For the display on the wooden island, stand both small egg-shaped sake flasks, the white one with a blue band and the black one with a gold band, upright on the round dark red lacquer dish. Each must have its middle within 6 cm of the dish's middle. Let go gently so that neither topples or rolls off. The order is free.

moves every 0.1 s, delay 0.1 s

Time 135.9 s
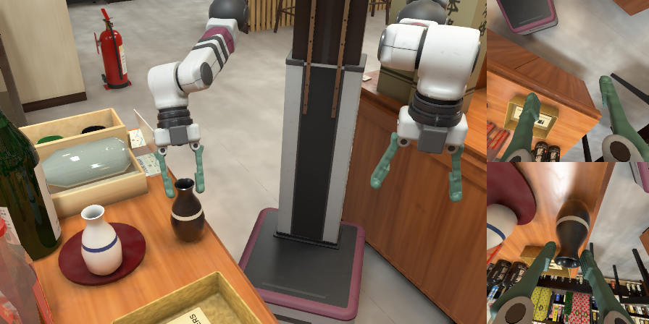C534 R470636425514587452596500528037e490570503 L565606389500600500596500472100e577560448

R500500500500500500467
hold
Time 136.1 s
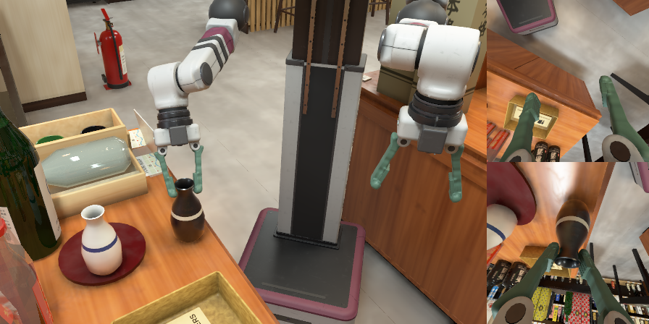C534 R470636425514587452596500528032e490570503 L565606388500600500596500472100e577560448

hold
R500494500
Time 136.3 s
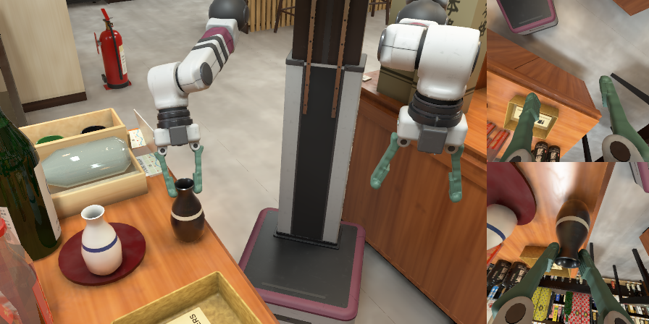C534 R470636425514587452596500528031e490570503 L565606388500600500596500472100e577560448

R499487500500501500500
R493482499500504500500
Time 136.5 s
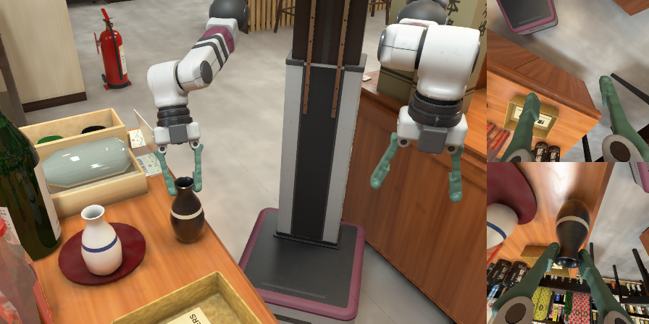C534 R470634425514587452596500528031e490570503 L565606388500600500596500472100e577560448

R486481499500508500500
R479487498500512500500
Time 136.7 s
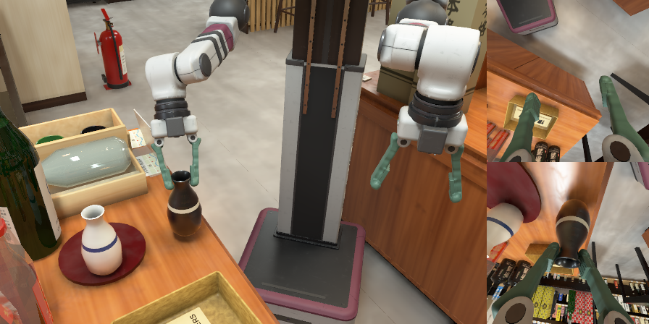C534 R468630425512587452597500524031e491570504 L565606388500600500596500472100e577560448

R474495497499515500500
R472499497499517501500
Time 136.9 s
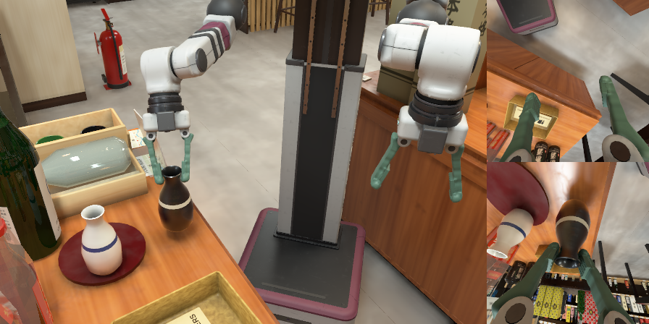C534 R463628424507587451599500514031e489570504 L565606388500600500596500472100e577560448

R472500497500517500500
R472499497500517500500
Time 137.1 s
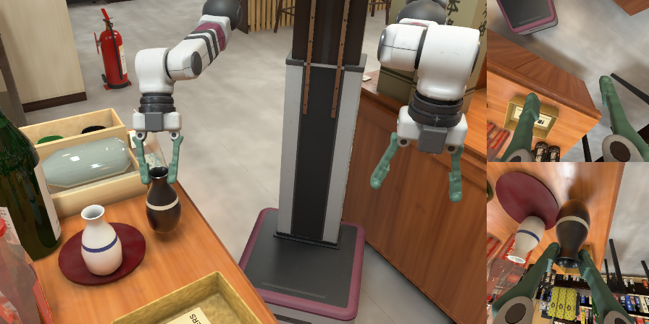C534 R457628423500586450600500500031e487570504 L565606388500600500596500472100e577560448

R473499498500517500500
R473499498500516501500
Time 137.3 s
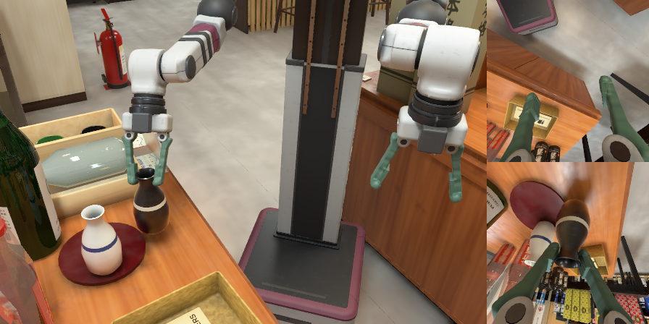C534 R451628422494586450599499487031e484570503 L565606388500600500596500472100e577560448

R473499498500516501500
R473499498500517500500
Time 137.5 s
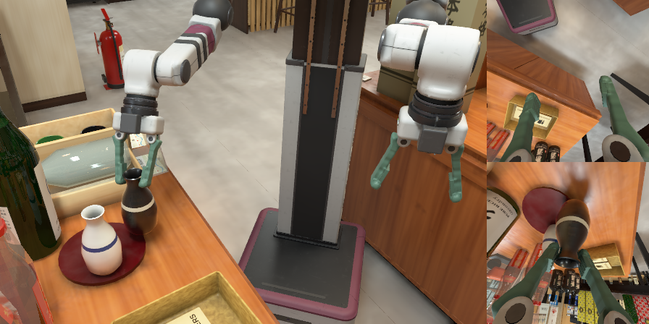C534 R444628422488586451597500475031e482569501 L565606388500600500596500472100e577560448

R473499498500517500500
R473499498500516500500
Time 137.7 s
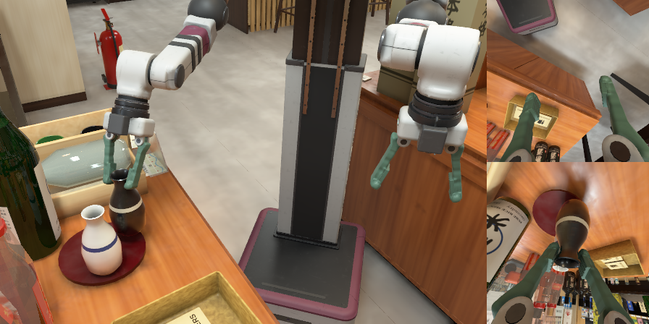C534 R438628421481586453593500462031e479568500 L565606388500600500596500472100e577560448

R474499498500516500500
R475499499500515501500
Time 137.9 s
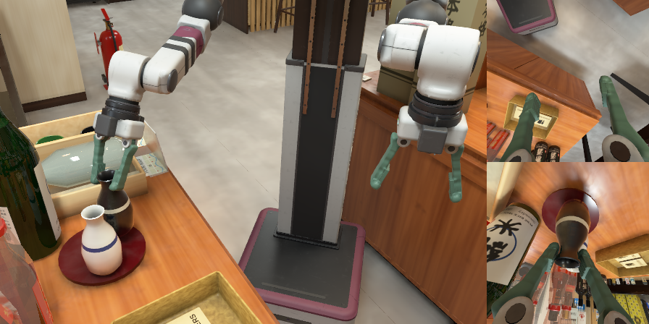C534 R432628421476587456587499451031e476567497 L565606388500600500596500472100e577560448

R478499499500514501500
R484499499500511500500
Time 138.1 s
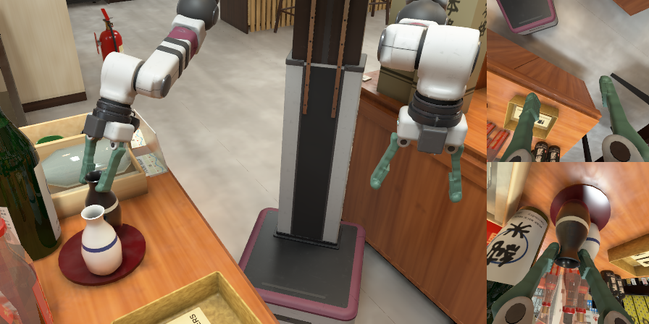C534 R427628420471586459581500442031e474566494 L565606388500600500596500472100e577560448

R488499499500507500500
R494499500
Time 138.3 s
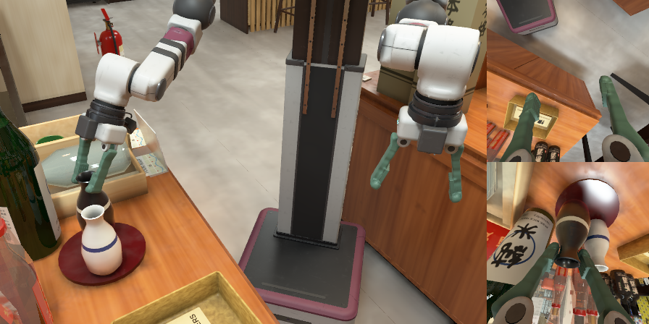C534 R423628420468586461577500436031e472565492 L565606388500600500596500472100e577560448

R499499500500501500500
hold
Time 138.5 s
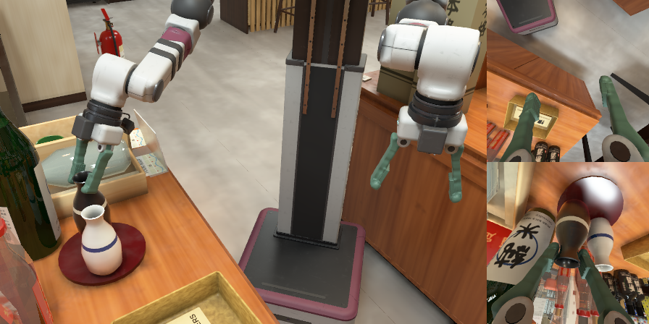C534 R422628420467586462575500434031e472565491 L565606388500600500596500472100e577560448

hold
hold
R501506500
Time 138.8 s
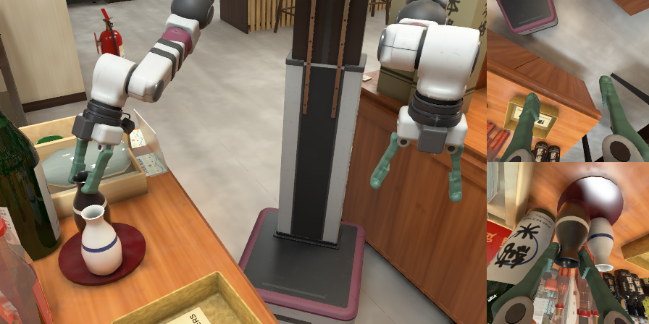C534 R422628420467586462575500434031e472565491 L565606388500600500596500472100e577560448

R501513500
R501512500
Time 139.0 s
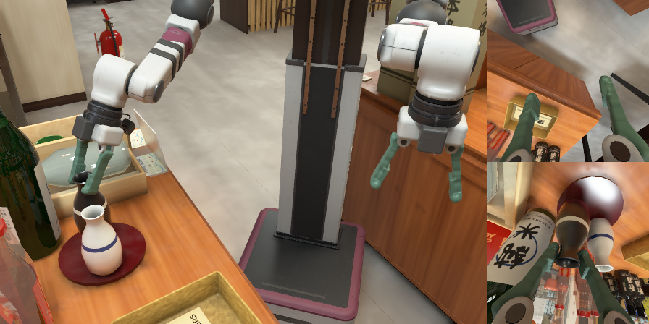C534 R423629420467586462575500434031e472564490 L565606388500600500596500472100e577560448

R500507501
hold
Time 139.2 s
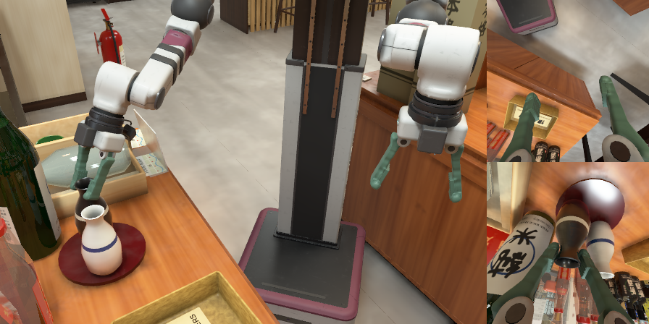C534 R423632420467586462575500434031e472564489 L565606388500600500596500472100e577560448

R500501500500500500525
hold
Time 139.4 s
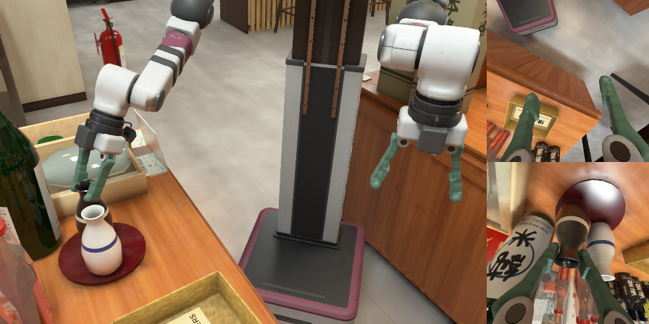C534 R423633420467586462575500434031e472564489 L565606388500600500596500472100e577560448

hold
hold
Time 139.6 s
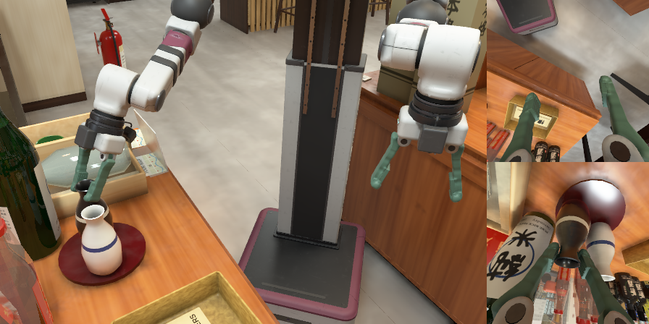C534 R423633420467586462575500434031e472564488 L565606389500600500596500472100e577560448

hold
hold
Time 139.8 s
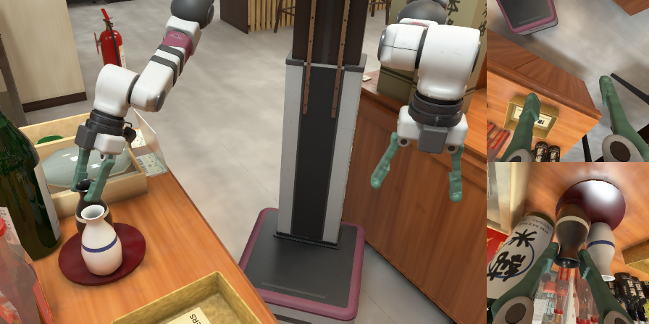C534 R423633420467586462575500434035e472564488 L565606388500600500596500472100e577560448

hold
hold
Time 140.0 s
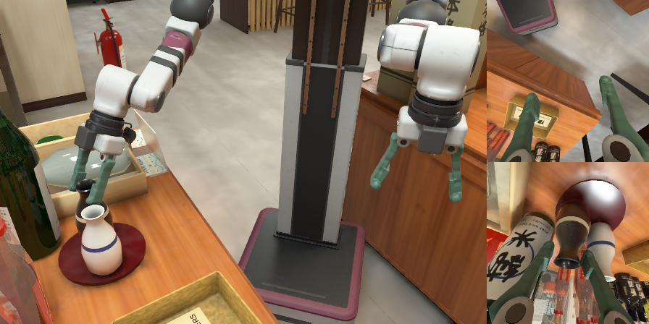C534 R423633420467586462575500434051e472564488 L565606388500600500596500472100e577560448

hold
hold
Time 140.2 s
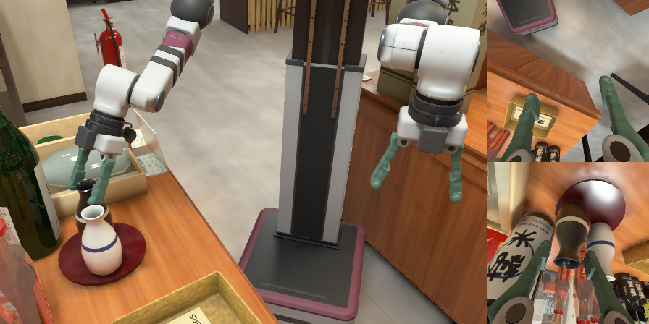C534 R423633420467586462575500434056e472564488 L565606388500600500596500472100e577560448

R503491504500500500516
R507481509
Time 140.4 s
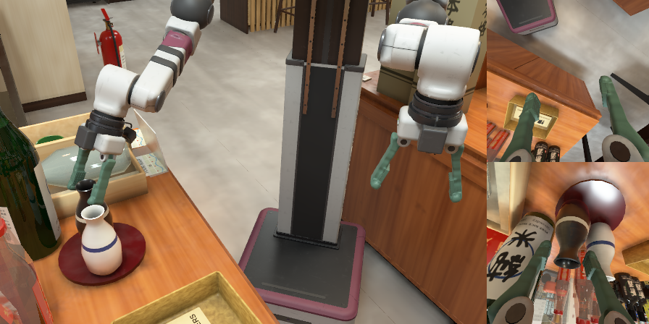C534 R423633420467586462575500434056e472564488 L565606388500600500596500472100e577560448

R512473514
R515468517
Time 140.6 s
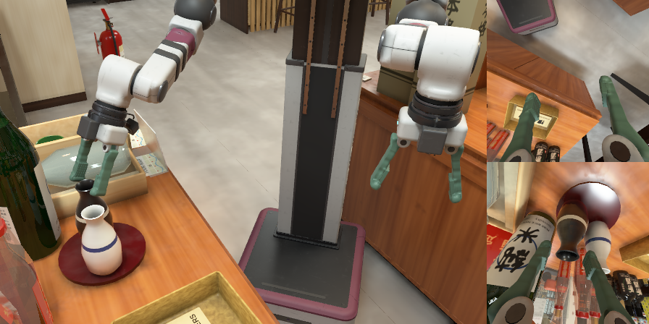C534 R425628422467586462575500434056e473565493 L565606388500600500596500472100e577560448

R518467522
R521469526
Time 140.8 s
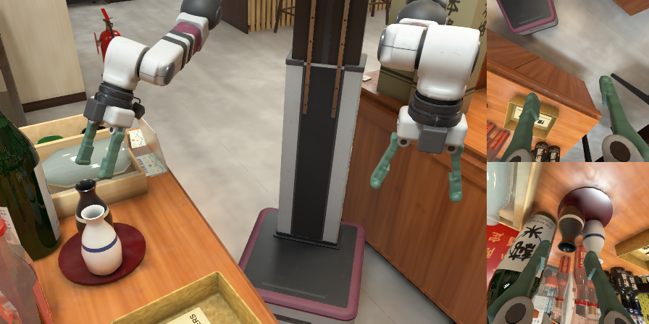C534 R428620426467586462575500434062e475568499 L565606389500600500596500472100e577560448

R522472527
R521475526
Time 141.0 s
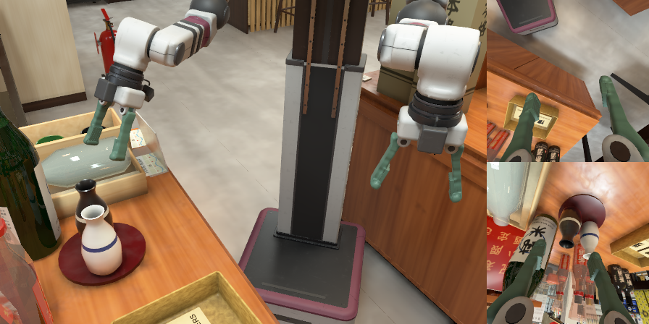C534 R433614432467586462575500434072e479569505 L565606388500600500596500472100e577560448

R517480522
R512485516
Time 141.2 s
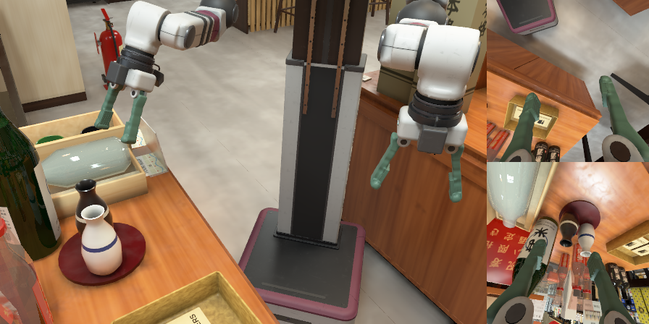C534 R437608438467586462575500434072e484570510 L565606388500600500596500472100e577560448

R507492509
hold
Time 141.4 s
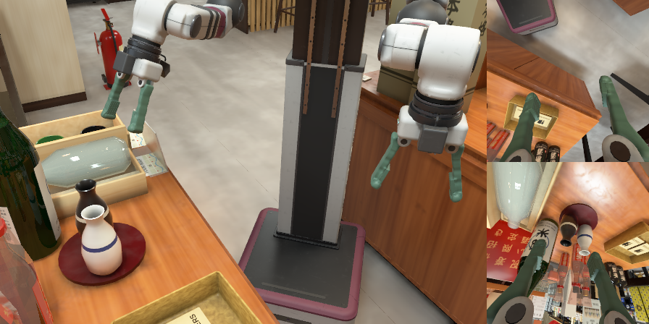C534 R440605441467586462575500434072e487571513 L565606389500600500596500472100e577560448

hold
hold
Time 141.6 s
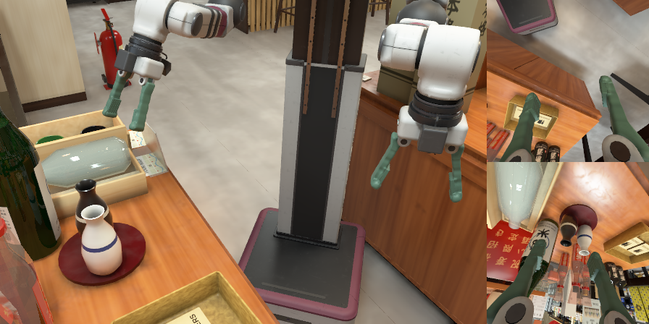C534 R440605441467586462575500434072e488571513 L565606388500600500596500472100e577560448

hold
hold
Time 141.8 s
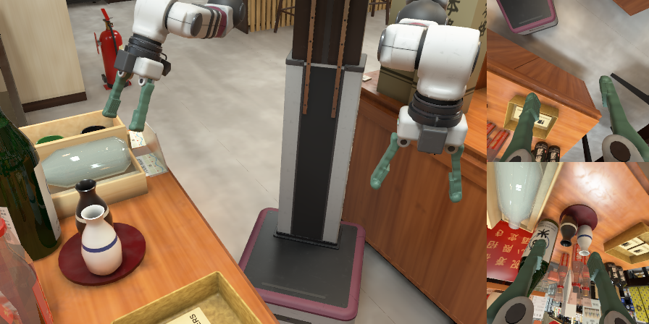C534 R440605441467586462575500434072e488571513 L565606388500600500596500472100e577560448

hold
hold
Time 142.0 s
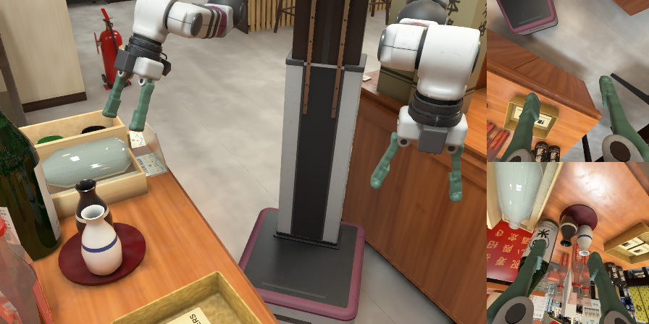C534 R440605441467586462575500434072e488571513 L565606388500600500596500472100e577560448

hold
hold
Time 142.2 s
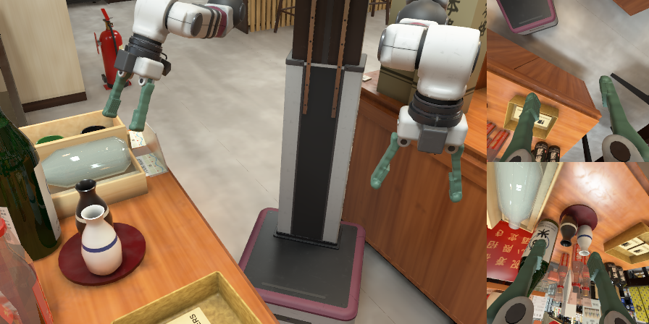C534 R440605441467586462575500434072e488571513 L565606388500600500596500472100e577560448

hold
hold
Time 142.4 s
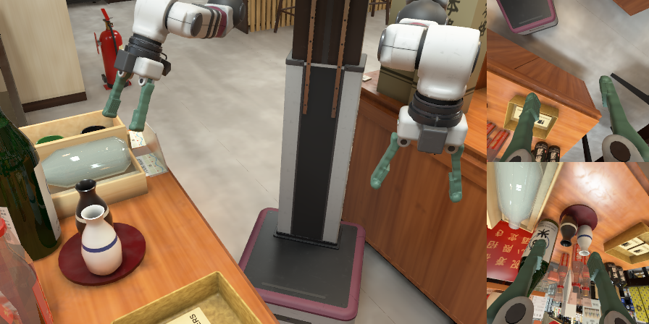C534 R440605441467586462575500434072e488571513 L565606388500600500596500472100e577560448

done
